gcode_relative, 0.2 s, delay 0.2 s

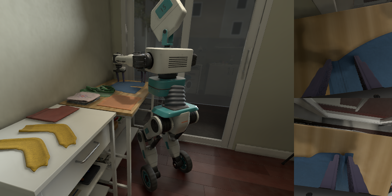R 570 -83 775, 0 0 -100, -70 -71 0, 20. L 692 136 777, 20 -19 -96, -70 -71 -1, 54. Base. Camera -843 703 1163, 81 -48 -34, -50 -86 3

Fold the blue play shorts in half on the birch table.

T1 G91 G1 X2.2 Y2.2 Z0.1 A0.0 B0.0 C0.0 S8.3
T2 G91 G1 X-0.1 Y0.2 Z-1.3
